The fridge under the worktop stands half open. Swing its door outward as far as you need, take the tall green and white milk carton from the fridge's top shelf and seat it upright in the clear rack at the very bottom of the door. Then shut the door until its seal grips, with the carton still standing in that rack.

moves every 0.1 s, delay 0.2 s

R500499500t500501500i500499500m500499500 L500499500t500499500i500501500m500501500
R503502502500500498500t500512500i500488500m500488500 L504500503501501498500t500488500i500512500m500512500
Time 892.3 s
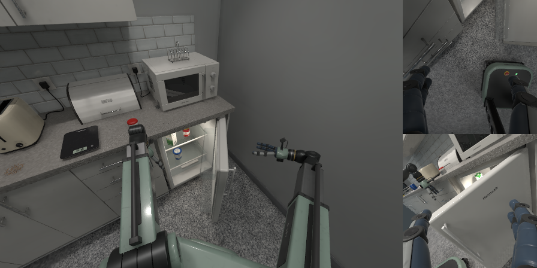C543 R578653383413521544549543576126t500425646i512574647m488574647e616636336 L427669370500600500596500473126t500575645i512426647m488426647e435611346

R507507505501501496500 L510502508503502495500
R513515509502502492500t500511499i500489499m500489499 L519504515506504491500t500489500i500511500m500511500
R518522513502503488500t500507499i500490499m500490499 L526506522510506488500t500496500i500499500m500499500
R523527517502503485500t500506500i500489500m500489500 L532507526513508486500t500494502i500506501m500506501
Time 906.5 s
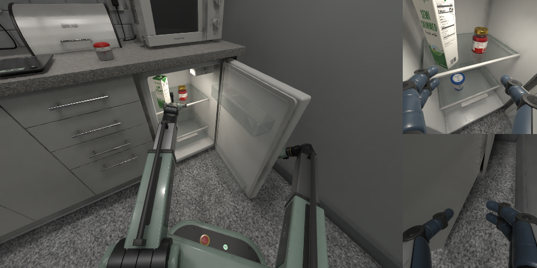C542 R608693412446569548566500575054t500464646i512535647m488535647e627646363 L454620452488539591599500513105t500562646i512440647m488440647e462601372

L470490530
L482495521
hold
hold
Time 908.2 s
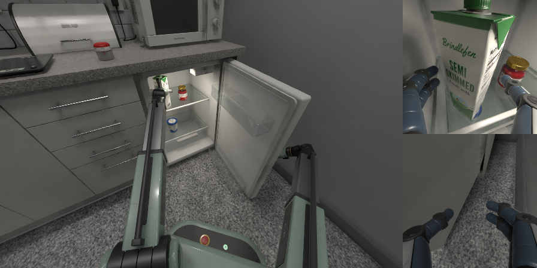C542 R608693412446569548566500575054t500464646i512535647m488535647e627646363 L430614483479534592598500522105t500562646i512440647m488440647e446597403

hold
Lt500492500i500506500m500506500
Lt500486500i500512500m500512500
Li500512500m500512500
Li500512500m500512500
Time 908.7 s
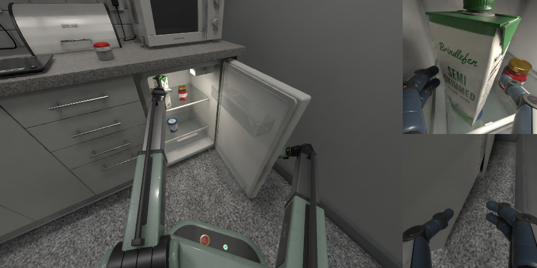C542 R608693412446569548566500575054t500464646i512535647m488535647e627646363 L429613486479534592598500522099t500558646i512442647m488442647e445597405

L500499500i500512500m500512500
Lt500509500i500512500m500512500
Lt500510500i500512500m500512500
Lt500492500i500508499m500507499
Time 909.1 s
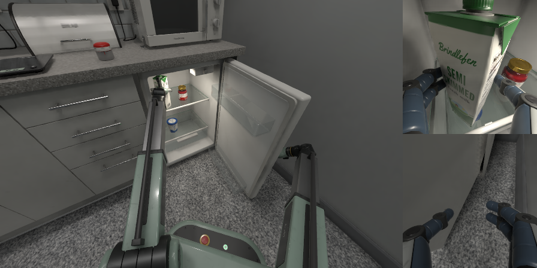C542 R608693412446569548566500575054t500464646i512535647m488535647e627646363 L429614486479534592598500522077t500549646i512455647m488455647e445597405

Lt500473498i500515498m500514498
Lt500461495i500521496m500521496
Lt500467495i500524495m500523495
Lt500464493i500530493m500529493
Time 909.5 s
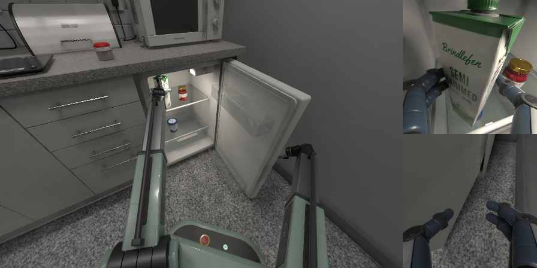C542 R608693412446569548566500575054t500464646i512535647m488535647e627646363 L429613486479534592598500522071t500550646i512461646m488462646e445597405

Lt500465493i500531493m500530493
hold
hold
L502491498
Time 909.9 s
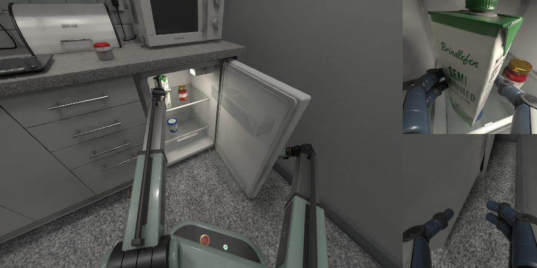C542 R608693412446569548566500575054t500464646i512535647m488535647e627646363 L429614486479534592598500522069t500548646i512461646m488462646e445597405

L505484496500501500500
L514480490500502500500
L525478482501504500500
L539483473501507500500
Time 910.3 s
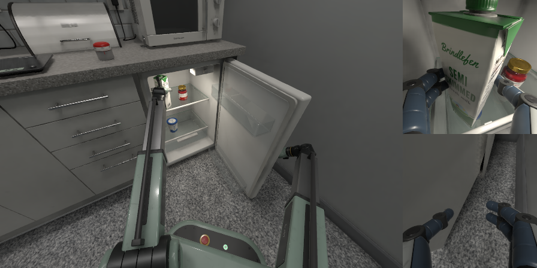C542 R611689407447569548568500574054t500464646i512535647m488535647e629642357 L434609483481535592598500520069t500548646i512461647m488462646e448592403

L549490466501509500500
L555499463500511500500
L558507463500511500500
L558517466500512500500
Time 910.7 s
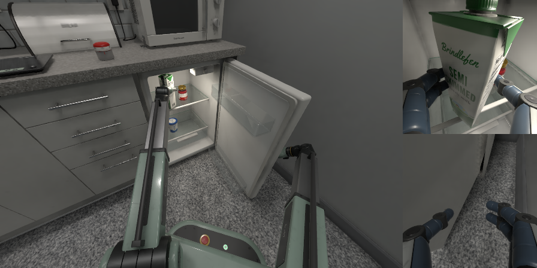C542 R611689407447569549568500574054t500464646i512535647m488535647e629642357 L444605477487534593599500514069t500548646i512461647m488462646e454589395

L557525469501512500500
L555533472501512500500
L553538475500512500500
L552542478500512500500
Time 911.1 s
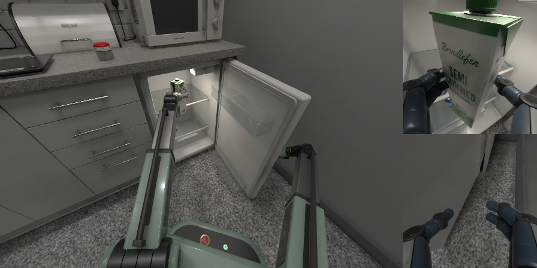C542 R610689407447569549568500574054t500464646i512535647m488535647e629642357 L465611465500534594600501499069t500548646i512462647m488462646e464593384

L550544480500512500500
L550546481500512499500
L548547482500512499500
L548547483500512500500
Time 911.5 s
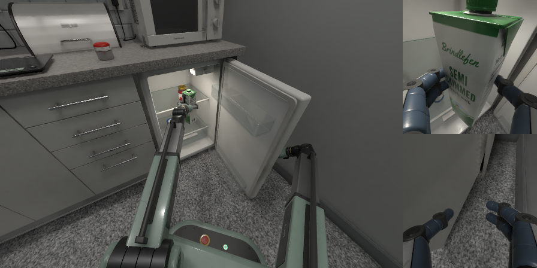C542 R610689407447569549568500574054t500464646i512535647m488535647e629642357 L482625458513534593599501486069t500548646i512462647m488462646e472605376

L547548484500511500500
L548548484500511500500
L548549484500511500500
L548549485500512500500
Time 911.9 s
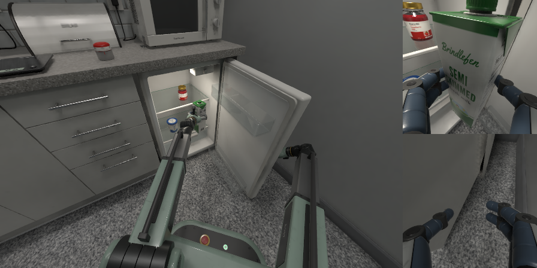C542 R608693412446569547566500575054t500464646i512535647m488535647e627645363 L494646455523534591597501476069t500548646i512462647m488462646e477622375

L548548486500512500500
L549548487500512500500
L549547487500511500500
L549546488500511499500
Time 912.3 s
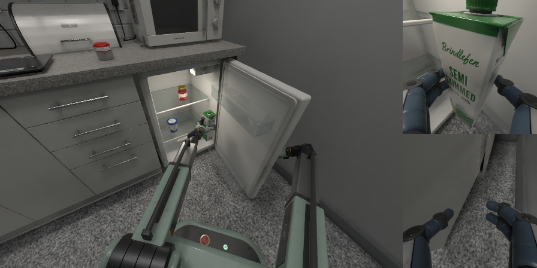C542 R608693412446569547566500575054t500464646i512535647m488535647e627646363 L510662451534534588593501463069t500548646i512462647m488462646e484636373

L547544490500510499500
L538543492500508500500
L527540494500506500500
L514536497
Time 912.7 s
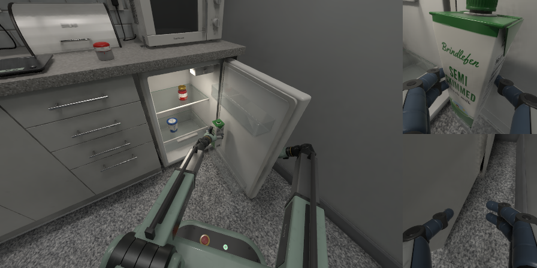C542 R608693412446569547566500575054t500464646i512535647m488535647e627646363 L525676448543534584589500454069t500548646i512462647m488462646e492649373

L507529498
L502519499
hold
hold
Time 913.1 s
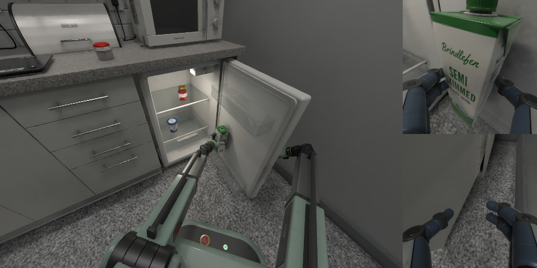C542 R608693412446569547566500575054t500464646i512535647m488535647e627646363 L532690447547534581586501450069t500548646i512462647m488462646e497660374

hold
hold
hold
hold
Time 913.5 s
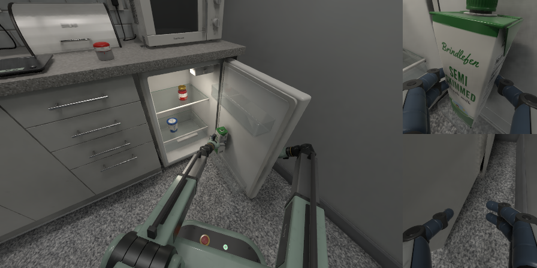C542 R608693412446569548566500575054t500464646i512535647m488535647e627646363 L532692447547534581586501449069t500548646i512462647m488462646e497663375

L500496499
L500495499
hold
hold
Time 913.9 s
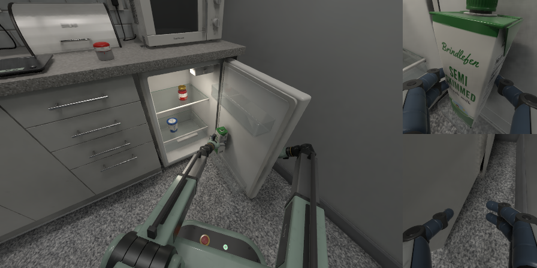C542 R608693412446569548566500575054t500464646i512535647m488535647e627646363 L532692447547534581586501449069t500548646i512462647m488462646e497663375

hold
L499507499501499499500
L498518498501497498500
L498531498
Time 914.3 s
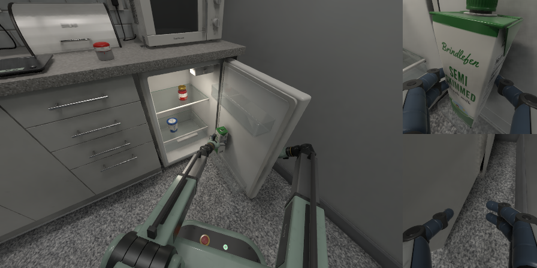C542 R608693412446569548566500575054t500464646i512535647m488535647e627646363 L532692447547534581586501449069t500548646i512462647m488462646e497662374

L498536499
L499540499
L499540499
L499538499
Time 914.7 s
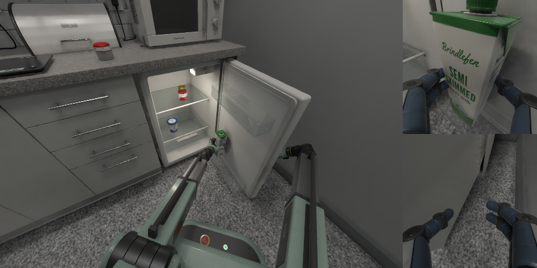C542 R608693412446569548566500575054t500464646i512535647m488535647e627646363 L532702447546533583588500452069t500548646i512462647m488462646e497670374

L499534499
L499527499
L500520500
L500514499
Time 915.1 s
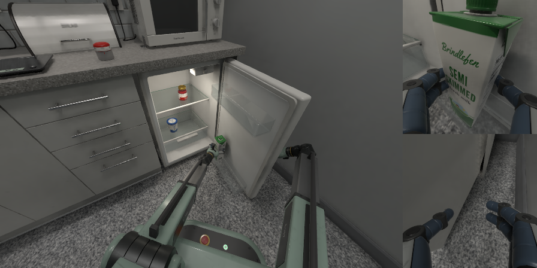C542 R608693412446569547566500575054t500464646i512535647m488535647e627646363 L531715446546533583588500452069t500548646i512462647m488462646e497682375

L500510499
L500505499
hold
hold
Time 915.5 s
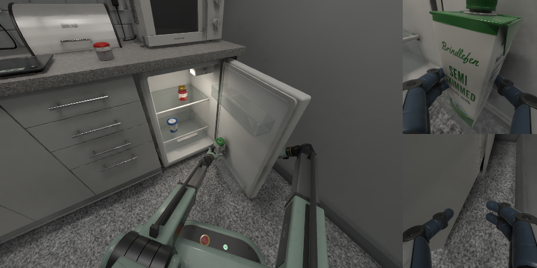C542 R608693412446569548566500575054t500464646i512535647m488535647e627646363 L531720447546532583588500452069t500548646i512461647m488462646e497687375

hold
L500498500500500500500
hold
hold
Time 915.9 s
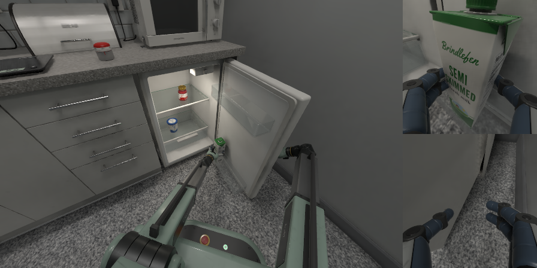C541 R608693412446569548566500575054t500464646i512535647m488535647e627646363 L531720447546532583588499452069t500548646i512461647m488462646e497688376

hold
L500498500
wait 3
L500499500t500475497i500521496m500521496
Lt500493500i500506499m500506499
Lt500501500i500499500m500499500
Lt500503500i500497500m500497500
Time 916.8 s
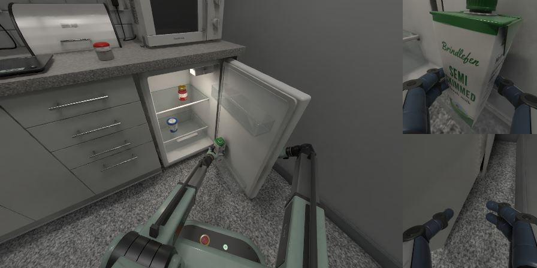C542 R608693412446569548566500575054t500464646i512535647m488535647e627646363 L531720447546532583588499452070t500548645i512461647m488462646e497687375

Lt500504500i500494500m500494500
Lt500513500i500479500m500478500
Lt500517499i500479499m500477499
Lt500508500i500486500m500485500
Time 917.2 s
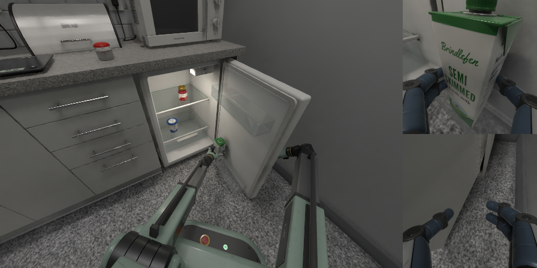C542 R608693412446569548566500575054t500464646i512535647m488535647e627646363 L531720447546532583588499452079t500553645i512457647m488458647e497687375

Lt500499500i500496500m500496500
Li500501500
Lm500502500
hold
L499499498
L495498490499500501500
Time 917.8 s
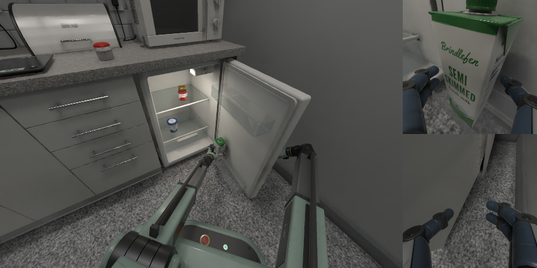C542 R608693412446569548566500575054t500464646i512535647m488535647e627646363 L531720447546532583588499452103t500560646i512441647m488440647e497688375

L489496480
L483491470
L480486464
L479484463
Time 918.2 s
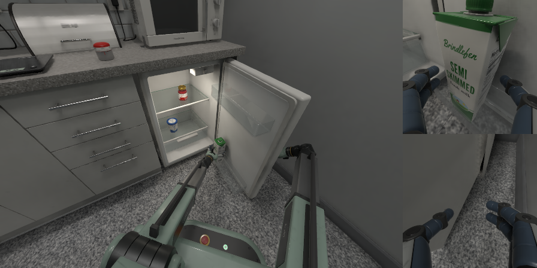C542 R608693412446569548566500575054t500464646i512535647m488535647e627646363 L529719443546533583588500452102t500560646i512441647m488441647e496687373

L482485468
L488489479
L494494489
hold
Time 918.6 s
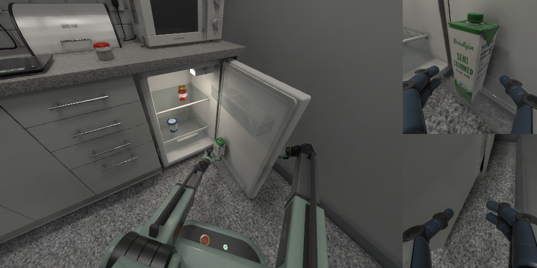C542 R608693412446569548566500575054t500464646i512535647m488535647e627646363 L523715432546533583588500452102t500560646i512441647m488441647e491682362

L499499499
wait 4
L500500500
hold
hold
hold
R493499496 L489497495499501501500
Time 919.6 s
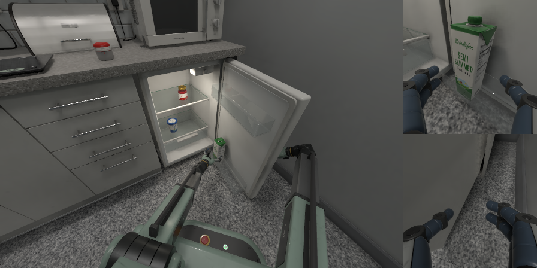C542 R608693412446569548566500575054t500464646i512535647m488535647e627646363 L522714430546533583588500452102t500560646i512441647m488441647e489681359

R485499492 L477494488497501502500
R476499488 L460490480495502503500
R472499486 L449488473494503503500
R472500486 L442487469493503504500
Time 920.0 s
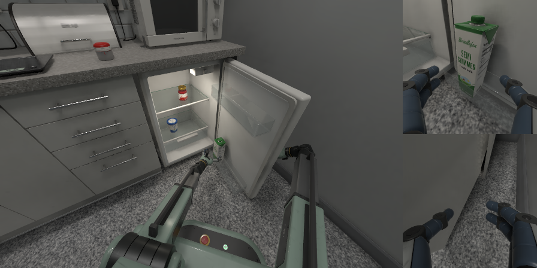C542 R605693411446569548566500575054t500464646i512535647m488535647e626646362 L518713428546535582587500451102t500560646i512441647m488441647e487680358

R474500486 L438487467492504505500
R474500486 L437486467492504505500
R471499484 L436486467492504505500
R463499481 L436486466492503506500
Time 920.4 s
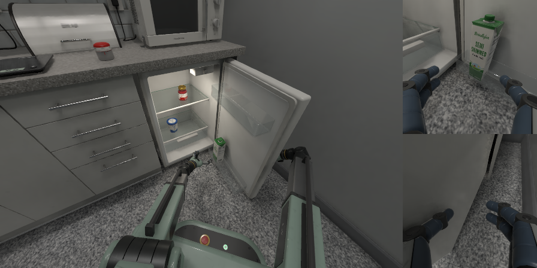C542 R597693406446569548566500575054t500464646i512535647m488535647e618645357 L500709418547543577585500448102t500560646i512441647m488441647e472672350

R456499478500499499500 L436486466492503506500
R448499476 L436486466492503506500
R442499476 L436487466492504506500
R438499478499499500500t500497500 L437487467492504505500
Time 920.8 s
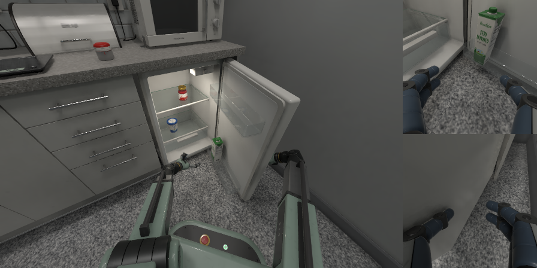C541 R585693400446570547566500575053t500465646i512535647m488535647e608645351 L480705407547552571583500445102t500560646i512441647m488441647e456663342

R436499480t500495500 L437488466492504505500
R435500484499499500500 L437487467493503505500
R435500487500499500500t500495500 L437487467493503506500
R434500491 L438487468493503506500
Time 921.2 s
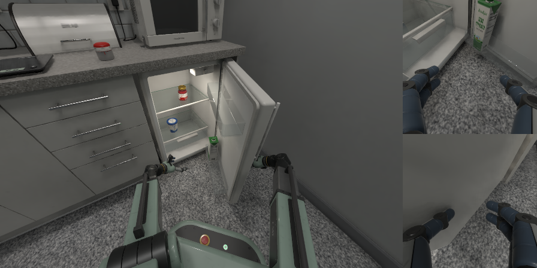C541 R565693393446570547565500576053t500465645i512535647m488535647e591644343 L459702395547561564581500441102t500560646i512441647m488441647e441655335

R434499494500499500500 L442488470494504506500
R433499498 L452490475495503505500
R434499501500499500500t500497501 L464492482496503503500
R434499505500499500500 L479495489
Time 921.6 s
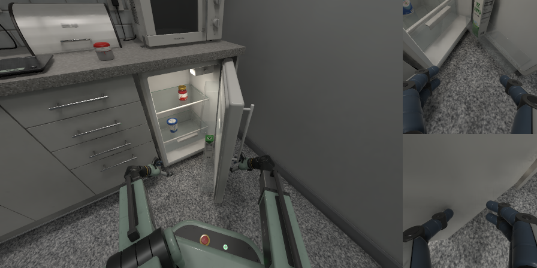C541 R547693390446570546565500576055t500463645i512535647m488535647e574644338 L442698385545567559579500439102t500560646i512441647m488441647e426649329

R434499508
R434499512
R435499515500499500500 L499499500500500501500
R436499518
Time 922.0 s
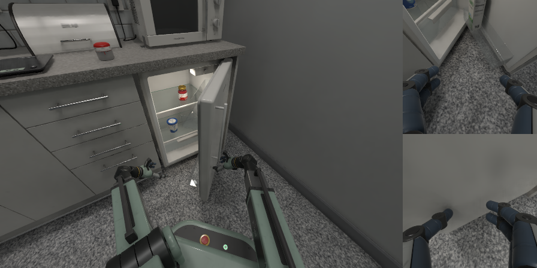C541 R526693391446571545564500577055t500463646i512535647m488535647e556643339 L433697380545570555578500437102t500560646i512441647m488441647e419646327

R437499521500499501500t500499500
R439499525
R440499528
R442500531501499501500
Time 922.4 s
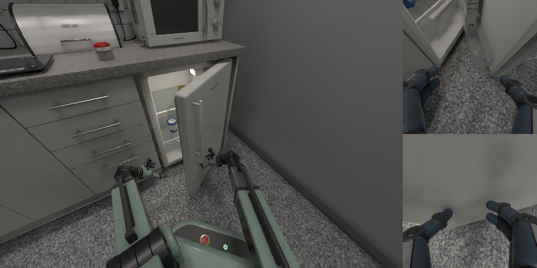C541 R502693397445571544563500578056t500462646i512535647m488535647e540644344 L433697380544571555578500437102t500560646i512441647m488441647e420646327

R443499534t500499500
R445499536t500501500
R447499538
R453499537
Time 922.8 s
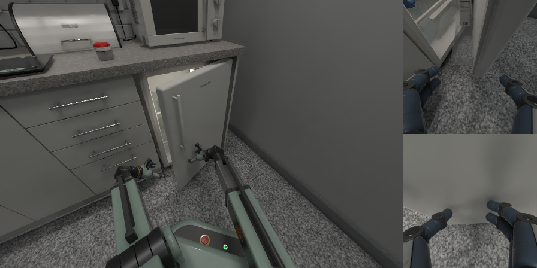C541 R483693407445570544562500578057t500462646i512536647m488535647e524644354 L433697380544571555578501437102t500560646i512441647m488441647e420646327

R459499535t500501500
R468499530501499501500i500499500
R475499525i500499500
R481499520
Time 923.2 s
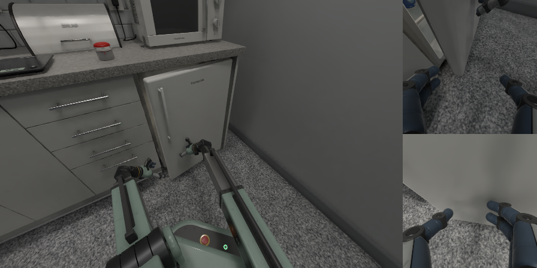C541 R468693418444570544562500578056t500463646i512536647m488535647e511645366 L433697380544571555578500437102t500560646i512441647m488441647e420646327

R484499517
R487499514
R490499512
R494499508
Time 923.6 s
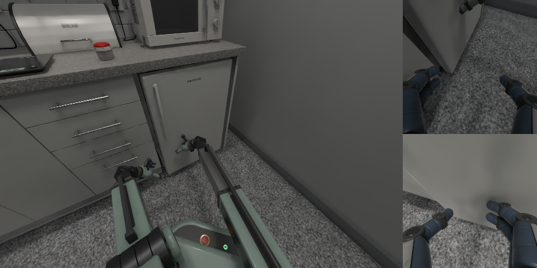C541 R462693424443570544562500579055t500463646i512536646m488535647e504646374 L433697380544571555578500437102t500560646i512441647m488441647e420646327

hold
hold
hold
hold
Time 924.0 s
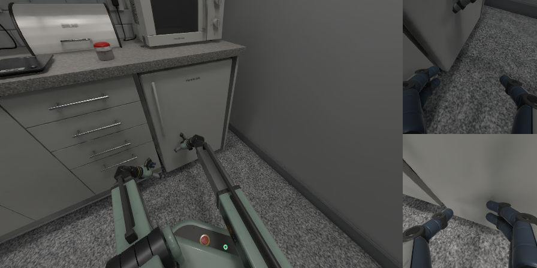C542 R459693427443569544562500579055t500463646i512535646m488535647e502646377 L433697380544571555578500437102t500560646i512441647m488441647e420646327

R506495491
R511491481
R518485469
R521482464
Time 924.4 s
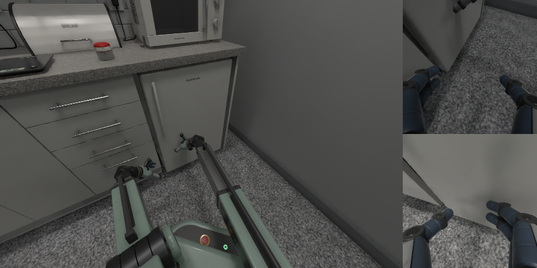C542 R459693427443569544562500579055t500463646i512535646m488535647e502646376 L433697380544571555578500437102t500560646i512441647m488441647e420646327

R520483466
R516486472
R510492482
hold
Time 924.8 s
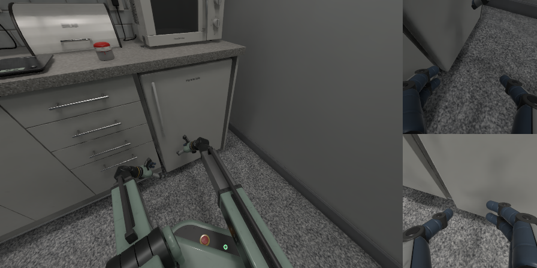C541 R465688417443569545562500579055t500463646i512535646m488535647e508641366 L433697380544571555578500437102t500560646i512441647m488441647e420646327

R502498497
hold
hold
hold
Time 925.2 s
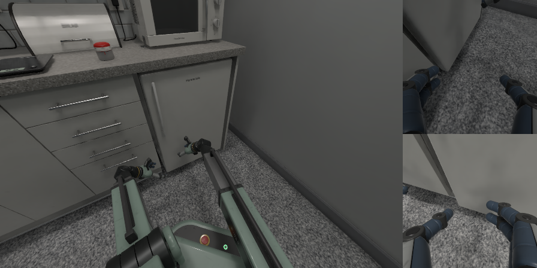C541 R468686412443569545562500579055t500463646i512535646m488535647e510639361 L433697380544571555578500437102t500560646i512441647m488441647e420646327

hold
hold
hold
hold
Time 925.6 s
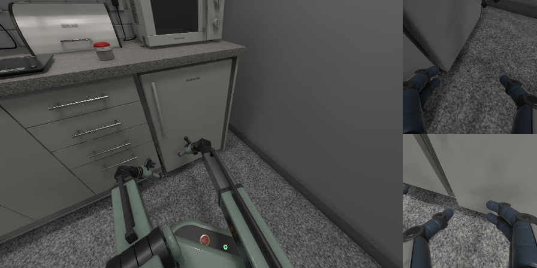C541 R468686412443569544562500579055t500463646i512535646m488535647e510639362 L433697380544571555578500437102t500560646i512441647m488441647e420646327

hold
hold
hold
hold
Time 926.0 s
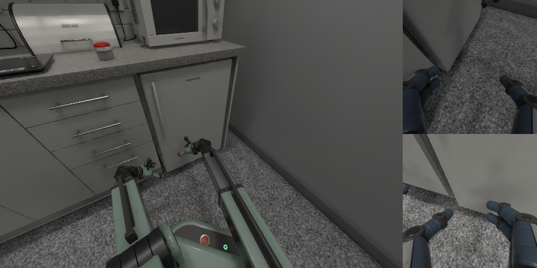C541 R468686412443569544562500579055t500463646i512535646m488535647e510639362 L433697380544571555578500437102t500560646i512441647m488441647e420646327

done
